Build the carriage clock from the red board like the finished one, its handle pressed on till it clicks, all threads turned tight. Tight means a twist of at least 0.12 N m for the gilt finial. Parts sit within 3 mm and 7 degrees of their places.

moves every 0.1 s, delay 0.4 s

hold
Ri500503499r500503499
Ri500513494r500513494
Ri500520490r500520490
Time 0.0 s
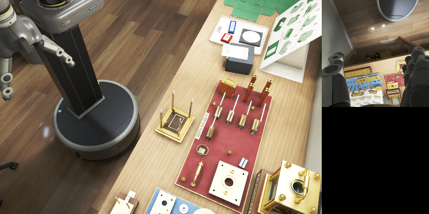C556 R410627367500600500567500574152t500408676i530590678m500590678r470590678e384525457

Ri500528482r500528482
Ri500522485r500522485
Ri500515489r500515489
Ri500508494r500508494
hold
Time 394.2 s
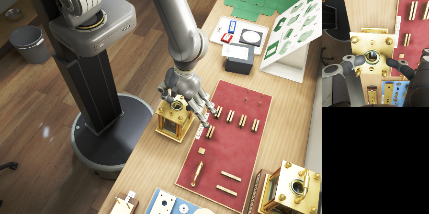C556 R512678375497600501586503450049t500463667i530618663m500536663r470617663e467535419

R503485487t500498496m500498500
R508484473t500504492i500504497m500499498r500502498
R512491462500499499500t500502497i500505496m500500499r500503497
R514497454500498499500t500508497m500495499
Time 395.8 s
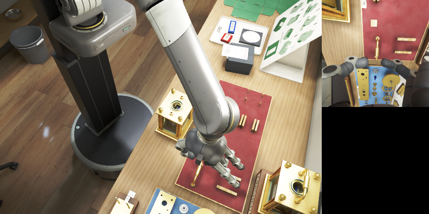C556 R527689325499600501590501457027t500472658i530621660m500522660r470624657e479560390

R500501501499499500500i500501499
R500500501
hold
R500502500
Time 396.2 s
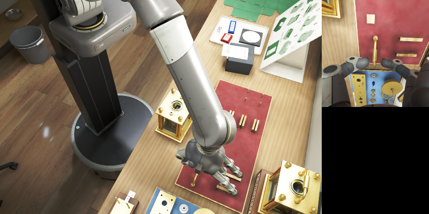C556 R527698324500600501590500457027t500474658i530624658m500523660r470624657e481568386

R500505500
R500508500
R500511500
R500511500
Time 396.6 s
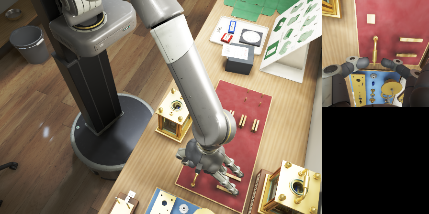C556 R527698324500600500591500458027t500474658i530625657m500524660r470625657e481568386

R500509500
R500506500
hold
R500501500
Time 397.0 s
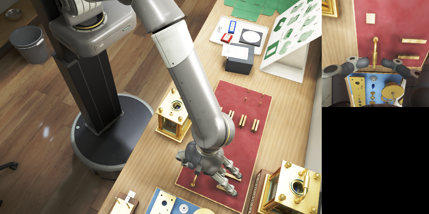C556 R527703324500600500591500458027t500474658i530625657m500524660r470625657e482570385

Rt500505500m500495500
hold
Rm500495500
Rt500504500m500495500
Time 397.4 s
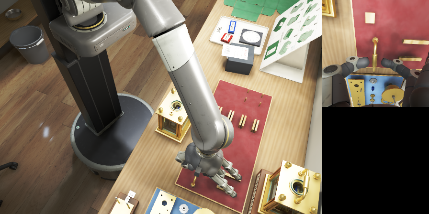C556 R527704324500600500591500457027t500474658i530625657m500524660r470625657e483571384

Rm500495500
Rt500503500m500495500
Rt500504500m500495500
Rt500504500m500495500
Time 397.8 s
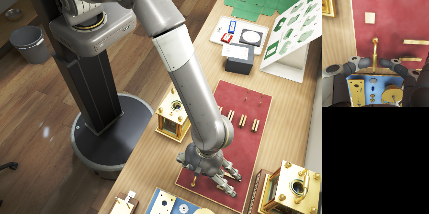C556 R527704324500600500591500458017t500478658i530625657m500518660r470625657e483571384

Rt500504500m500495500
Rt500501499m500497499
R500499500t500502498i500497502m500495497r500497503
R500497500t500504497i500496503m500494496r500496504
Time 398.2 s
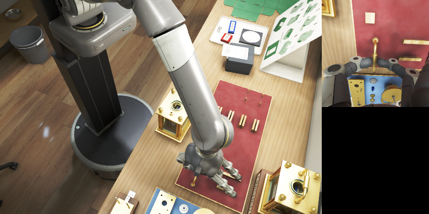C556 R527704324500600500591500458009t500481658i530625657m500513660r470625657e483571384

R500493500t500504498i500496504m500494497r500495504
R500490500i500497503r500497502
R500489501t500504498i500496503m500493497
R500492500t500505498i500497502m500492496r500497502
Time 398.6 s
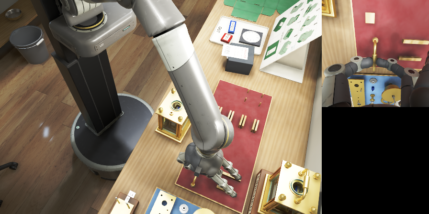C556 R527704324500600500591500458005t500482658i530623658m500511660r470624658e483571385

R500495500t500506497i500498502m500491495r500496503
Ri500498502
Rt500507496i500497502m500490494r500497502
Ri500500499m500489494r500498502
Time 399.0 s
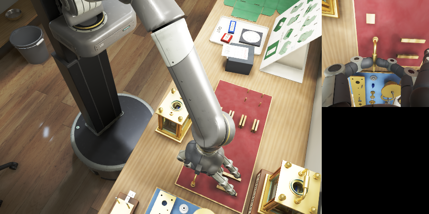C556 R527700324500600500591500458005t500483658i530618663m500511661r470619661e482568386

Rt500508496i500500499m500488493r500498502
R500497500i500499501m500487493
R499488502
R497477507t500509495i500497503m500486492r500498501
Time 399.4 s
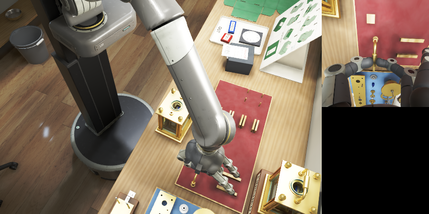C556 R527699324500600500591500458005t500483658i530615665m500511661r470615664e482568386

R495467516i500497502m500485491r500498501
R492464525500501500500
R489465532500502500500t500510494m500484490r500499501
R487469537501503501500t500511493i500499501m500483489r500499501
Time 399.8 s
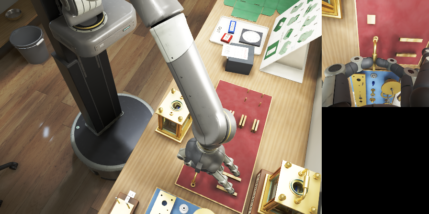C556 R527696325500600500591500458005t500483658i530615665m500511661r470614665e481567387

R487473540501503501500
R487475541500502501500t500512493i500498501m500482488r500498501
R486477542500502501500
R485478543501503501500m500480487r500498501
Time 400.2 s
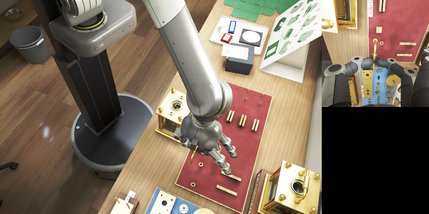C556 R522679339500600499589499455005t500483658i530612667m500511661r470612667e474549400

R485480543501503501500t500513492i500499501
R486484542i500498501m500479486r500498501
R488491537501501501500
R491498530t500514491i500498501m500478485r500498501
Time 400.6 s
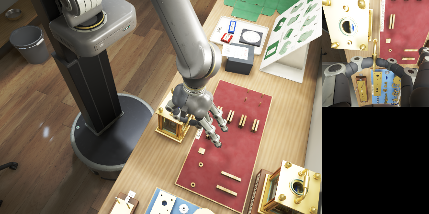C556 R516669357500600499588499452005t500483659i530610668m500511661r470610668e466536414

R494507518t500515491i500499501m500477484r500499501
R497510508
R499507503t500516490i500498501m500476483r500498501
hold
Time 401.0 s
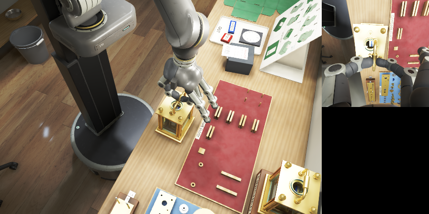C556 R511664372500600499587500450005t500483659i530608669m500511661r470608669e459530423

Rt500516489i500498501m500474481r500498501
hold
R500500499
R500502499t500518488i500498501m500473480r500498501
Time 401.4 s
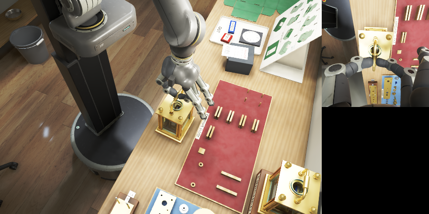C556 R510668376499600500587501450005t500483659i530606670m500511661r470606670e459530425

R500504500500501500500
R500505500i500498501m500471479r500498502
R500505500
R499505500t500519487i500498501m500470477r500498501
R499504500
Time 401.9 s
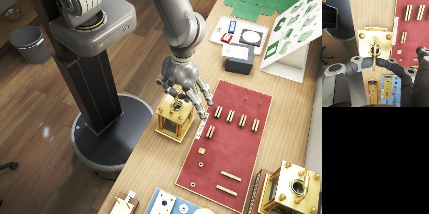C556 R510668376499600500587501450005t500483659i530605671m500511661r470605671e459530425

R500502500t500520486i500498502m500469476r500498501
hold
Rt500521485i500498501m500468474r500498501
hold
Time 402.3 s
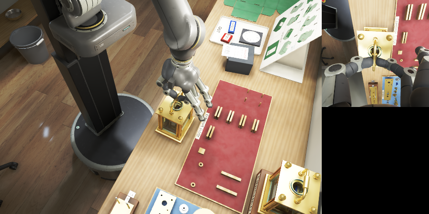C556 R510671376499600500586501450004t500483659i530603672m500511661r470602673e461531423

R500502500t500522485m500467473r500498501
R500504500t500522484i500498501m500467472r500499501
R500507500
R500511500t500523484i500498501m500465471r500498501
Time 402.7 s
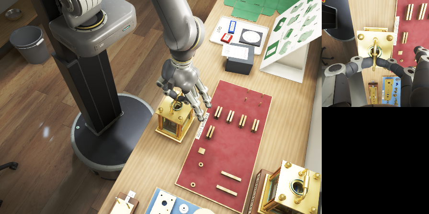C556 R510671376499600500586501450004t500483659i530600674m500511661r470600674e461531423

R500513500
R500515500t500524484i500498501
R500517500i500498501m500464471r500498501
hold
R499514501
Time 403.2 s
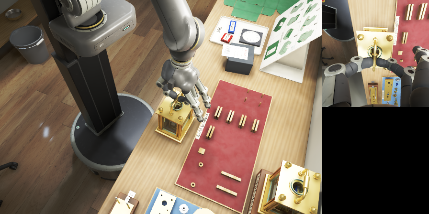C556 R510671376499600499586500450005t500483658i530599674m500511660r470599675e461531423

R499510501t500525484i500498501r500498501
R499505501
R499501501
R499498501
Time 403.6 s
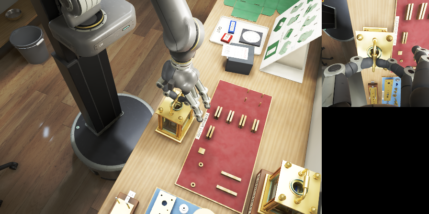C556 R511672376500600499586500449005t500483657i530597675m500511658r470597676e462531423

R499498500t500525482m500464471
R499498500
hold
Ri500499500m500464469r500499500
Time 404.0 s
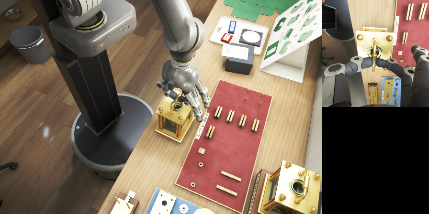C556 R510671376499600500586501450004t500483659i530595676m500511660r470595676e461531423

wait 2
Rt500517488m500474481
Rt500504498m500493497
Rt500499500m500501500
Rt500497500m500502500
R500500500t500496500m500504500
Rt500494500i500504498m500506500r500504498
Rt500491499i500515492m500511499r500515492
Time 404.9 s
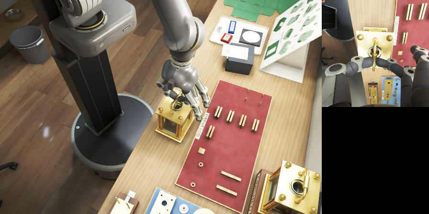C556 R510671376499600500586500450004t500484659i530594676m500511661r470594676e461531423

Rt500493499i500517491r500517491
Rt500496499i500520488r500516490
Ri500517488r500515489
Ri500512491r500513490
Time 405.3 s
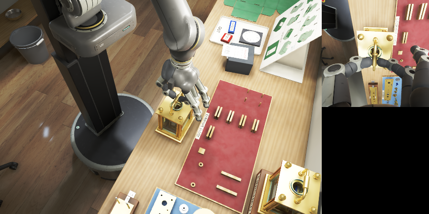C556 R510671376499600500586501450013t500479659i530596675m500516661r470596676e461531423

Ri500508494r500509493
Rr500505496
Rr500503498
R500497500
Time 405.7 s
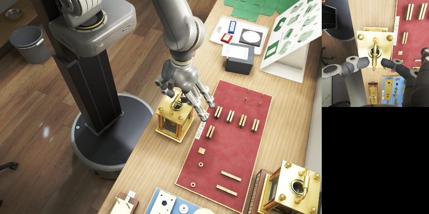C556 R510671376499600500586501450026t500474658i530617664m500523660r470614665e461531423

R500488500i500502498r500501499
R500477500i500502498
R499466500
R499459500
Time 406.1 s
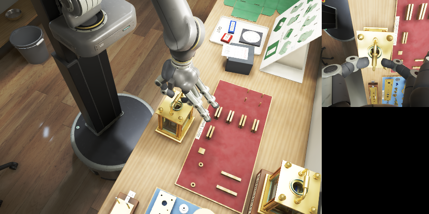C556 R510671376499600500586501450026t500474658i530623658m500523660r470623658e461531423

R500458500i500503497
R500463500
R500473500
R501483500
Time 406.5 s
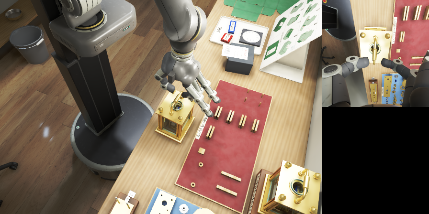C556 R510659376499600499586500450026t500474658i530622659m500524660r470624657e453527429

R501493500
hold
hold
hold
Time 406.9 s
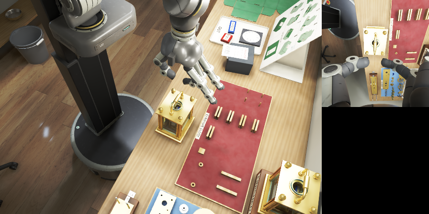C556 R510644376500600499586500450026t500474658i530622659m500524660r470624657e448525434

hold
hold
hold
hold
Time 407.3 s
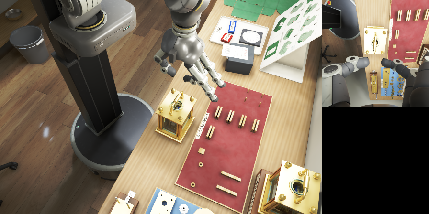C556 R510643376499600500586501450026t500474658i530622659m500524660r470624657e448525434

hold
hold
hold
hold
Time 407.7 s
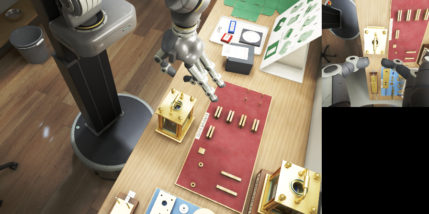C556 R510643376499600500586501450026t500474658i530622659m500524660r470624657e448525434

hold
hold
hold
hold
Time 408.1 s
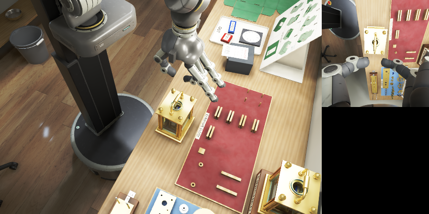C556 R510643376499600500586501450026t500474658i530622659m500524660r470624657e448525434

done
